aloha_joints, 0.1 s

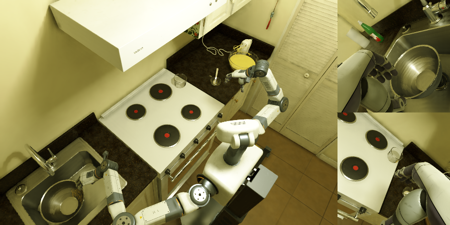R joints -55 82 115 119 102 -110 24, 305 -446 1277, 0 0 -100, 100 0 0, 96, tips 15 -12 123, 21 106 124, 4 106 125, -13 107 122, -28 104 102. L joints 99 68 -108 97 37 -79 88, 600 524 1024, 11 28 -95, -62 -73 -29, 42, tips 15 -18 124, 21 -75 125, 4 -75 125, -12 -76 122, -27 -77 110. Torso joints 720. Base. Camera -28 544 2268, 40 -45 -80, -74 -67 1
[1.725, 1.181, -1.885, 1.684, 0.650, -1.380, 1.532, 0.44, 0.015, -0.018, 0.124, 0.021, -0.075, 0.125, 0.004, -0.075, 0.125, -0.012, -0.076, 0.122, -0.027, -0.077, 0.110, -0.962, 1.440, 2.012, 2.081, 1.782, -1.918, 0.417, 1.00, 0.015, -0.012, 0.123, 0.021, 0.106, 0.124, 0.004, 0.106, 0.125, -0.013, 0.107, 0.122, -0.028, 0.104, 0.102, 0.720, 0.000, 0.000, 0.000]

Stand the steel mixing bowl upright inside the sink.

done
